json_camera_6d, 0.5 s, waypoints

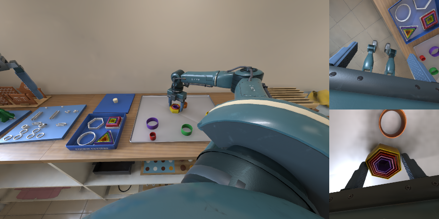R 73 -16 720, 0 76 64, 81 38 -45, 74. L -385 -14 263, 0 77 64, 70 -46 55, 110. Base. Head -46 40. Camera 482, 0 -76 -64
{"right": {"position": [0.073, -0.016, 0.720], "rotation": [0.591, -0.521, 0.616, 0.806, 0.379, -0.454], "gripper": 0.074}, "left": {"position": [-0.385, -0.014, 0.263], "rotation": [-0.717, -0.449, 0.534, 0.697, -0.462, 0.548], "gripper": 0.110}, "base": [0.000, 0.000, 0.000], "head": [-0.799, 0.700]}

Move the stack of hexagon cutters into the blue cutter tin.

{"right": {"position": [0.075, -0.030, 0.704], "rotation": [0.658, -0.487, 0.575, 0.753, 0.422, -0.505], "gripper": 0.074}, "left": {"position": [-0.385, -0.014, 0.263], "rotation": [-0.717, -0.449, 0.533, 0.697, -0.462, 0.548], "gripper": 0.110}, "base": [0.000, 0.000, 0.000], "head": [-0.799, 0.700]}
